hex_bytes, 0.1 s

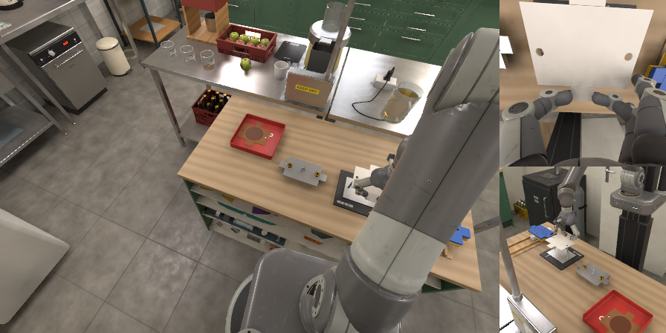R 456 762 363, 0 100 -1, 92 0 -39, 31, tips 0 -29 159, 30 94 176, 0 25 161, -30 94 176. Base. Camera 1730, 0 83 55, 100 0 0

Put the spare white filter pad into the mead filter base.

7FA7F48278047C0800E47800800800800800800800800800800800800800800800
